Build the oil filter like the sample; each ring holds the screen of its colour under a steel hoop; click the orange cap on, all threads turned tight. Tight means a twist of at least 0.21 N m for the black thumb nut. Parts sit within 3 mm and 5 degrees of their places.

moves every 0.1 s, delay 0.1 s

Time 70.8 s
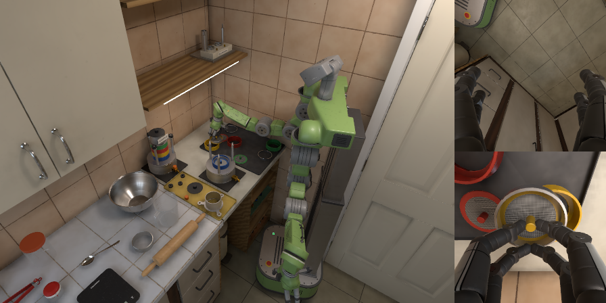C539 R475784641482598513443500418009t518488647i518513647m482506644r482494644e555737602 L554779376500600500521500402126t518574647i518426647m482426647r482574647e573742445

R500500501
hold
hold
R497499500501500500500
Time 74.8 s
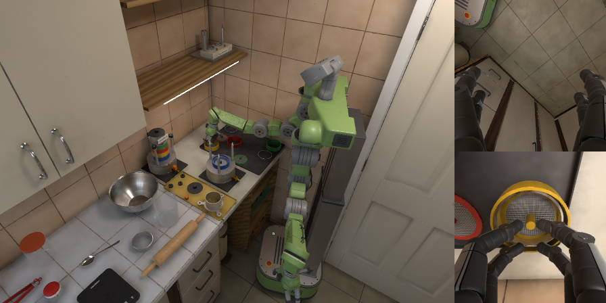C539 R468790636482598513442500418017t518484647i518517647m482517647r482483647e551737600 L554779375500600500521500402126t518574647i518426647m482426647r482574647e573742445

R503478499498500498500t500489500i500511500m500511500r500489500
R503481498496500496500t500484500i500516500m500516500r500484500
R505489497495500492500t500482500i500518500m500518500r500482500
R505498497494500490500t500482500i500519500m500519500r500481500
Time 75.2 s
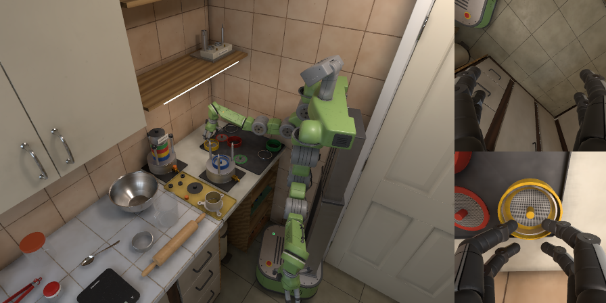C539 R469782635486599509442500418042t518471647i518528647m482528647r482472647e547731601 L554779375500600500521500402126t518574647i518426647m482426647r482574647e573742445

R506506497493500490500t500482500i500519500m500519500r500481500
R505510498494500492500t500483500i500519500m500519500r500481500
R504510498496500496500t500483500i500518500m500518500r500482500
R503508499i500513499
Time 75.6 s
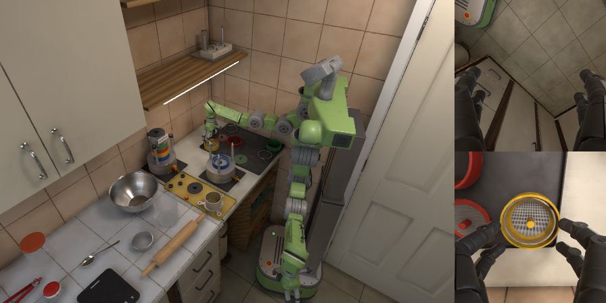C539 R470785633498600501442500418081t518451647i518548647m482548647r482452647e543726604 L554779376500600500521500402126t518574647i518426647m482426647r482574647e573742445

R503505500i500507499r500493499
R502502500500500500500
R501501500
hold
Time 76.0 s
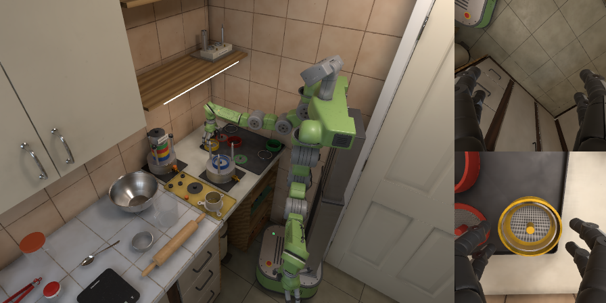C539 R471787633499600500442500418105t518440647i518561647m482560647r482440647e543727604 L554778375500600500521500402126t518574647i518426647m482426647r482574647e573742445

hold
hold
R501504502
R500509502
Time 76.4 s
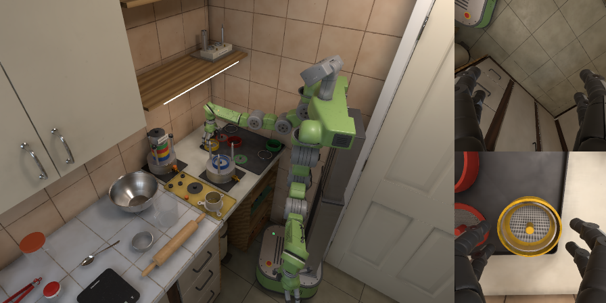C539 R471787633499600500443500418105t518440647i518561647m482560647r482439646e543727604 L554779376500600500521500402126t518574647i518426647m482426647r482574647e573742445

R500511502
R500510501
R501509501500500500500
R501509500t500503499i500497500m500498499r500503500
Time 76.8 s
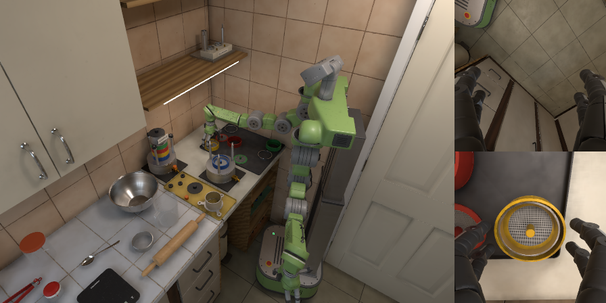C539 R470792633500600500442500418105t518440647i518561647m482560647r482439646e542727604 L554779376500600500521500402126t518574647i518426647m482426647r482574647e573742445

R501507500t500505499i500495500m500496499r500506500
R502504500i500495500m500496500
Rt500503500i500495500m500494500r500506500
Rt500498500i500495500m500494500r500501500
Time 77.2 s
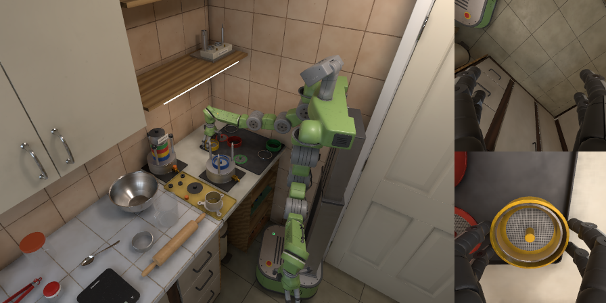C539 R470795633500600500443500418097t518443646i518556646m482556646r482444646e542728604 L554778376500600500521500402126t518574647i518426647m482426647r482574647e573742445

R501500500t500504501i500490501m500490501r500510501
Rt500518501i500472499m500472499r500529499
R501499501t500532498i500455493m500455493r500548493
R502495501t500534497i500451491m500451491r500552491
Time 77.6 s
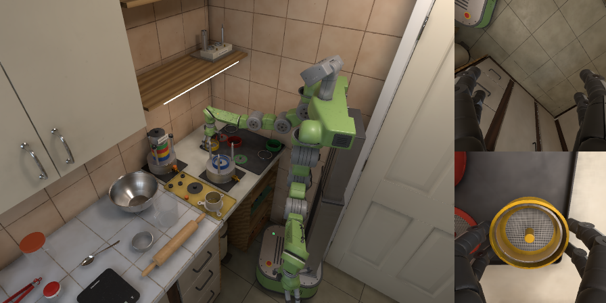C539 R470795633500600500443500418092t519444647i518553647m482553647r482445646e542728604 L554779375500600500521500402126t518574647i518426647m482426647r482574647e573742445

R502489500e498493500
R502480498t500531498i500454492m500453492r500548492
R503475493t499528498i500458493m500457493r500545493
R506479483t499525499i500462495m500462495r500540495
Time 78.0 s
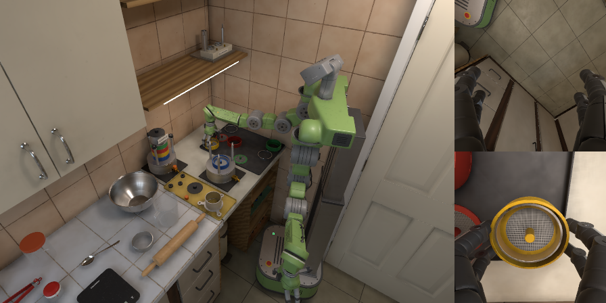C539 R470791633500600500442500418091t519446647i518552647m482552647r482446647e542727604 L554778376500600500521500402126t518574647i518426647m482426647r482574647e573742445

R508486475t499521500i500467497m500466497r500536497
R509494473t499519500i500470498m500470498r500532498
R508497476t499518500i500472498m500472498r500530498
R506499484t499517501i500473499m500473499r500529499
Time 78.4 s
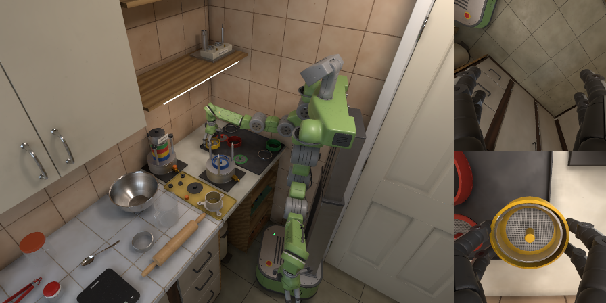C539 R473785623499600500443500418092t519445647i518553647m482553647r482446647e547730597 L554779375500600500521500402126t518574647i518426647m482426647r482574647e573742445

R503499492
R502499498
Rt500519500i500470498m500469498r500533498
Rt500522499i500467497m500466497r500536497
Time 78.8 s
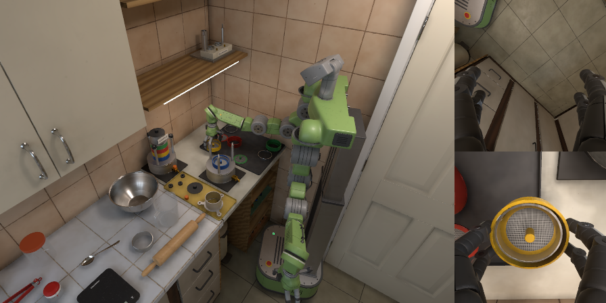C539 R474785619500600500443500418092t519445647i518553647m482553647r482446647e548731596 L554779375500600500521500402126t518574647i518426647m482426647r482574647e573742445

Ri500465496m500465496r500537496
Rt499523499
R501494500t499522499e499492500 L501495500
R501487500e499484500 L501487501
R502478501e499477501 L501478501e499481500
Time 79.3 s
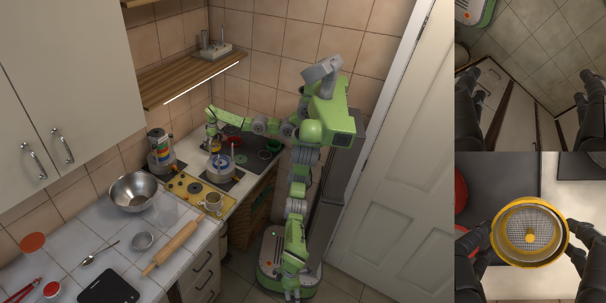C539 R474783619500600500443500418091t519445647i518553647m482553647r482446647e547728596 L554777375500600500521500402126t518574647i518426647m482426647r482574647e573739445

R502473501t499521500i501466497m501466497r501536497e499473500 L502473501e500475500
R502470501e499471500 L502470500e500471500
R502469500e498472500 L502470501e500471500
R502472500e499474500 L501472501e499474500
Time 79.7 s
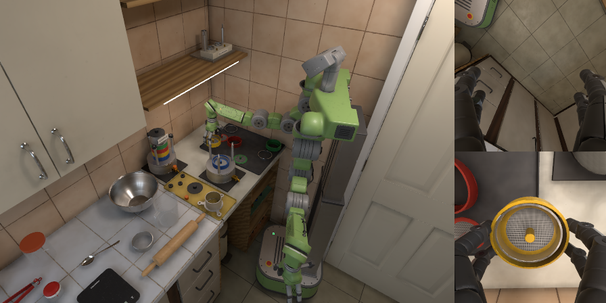C539 R474772619500600500443500418091t519445647i518553647m482553647r482446647e548716596 L554766375500600500521500402126t518574647i518426647m482426647r482574647e573728445

R501477501e499476500 L501477501e499478500
R501485501e499482500 L501484500e500484500
hold
R502498500
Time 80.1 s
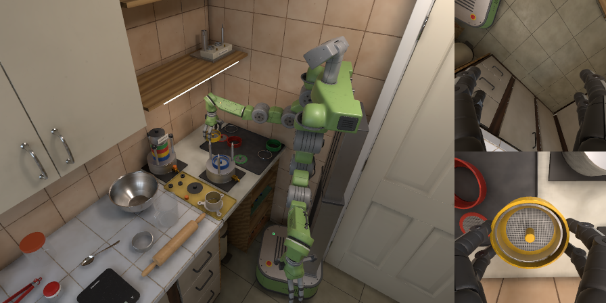C539 R474764619500600500443500418091t519445647i518553647m482553647r482446647e548709596 L554758375500600500521500402126t518574647i518426647m482426647r482574647e573722445

hold
hold
hold
R504494496
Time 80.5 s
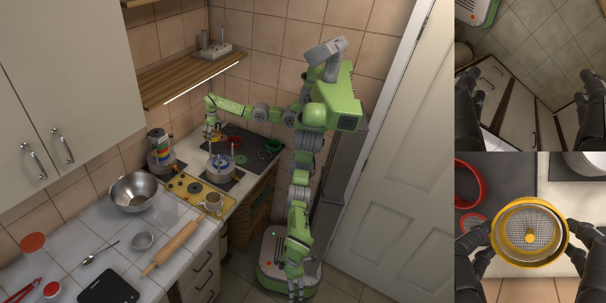C539 R474764619500600500443500418091t519445647i518553647m482553647r482446647e548709596 L554758375500600500521500402126t518574647i518426647m482426647r482574647e573721445

R507488489
R512479478
R517472470
R520467464500501499500
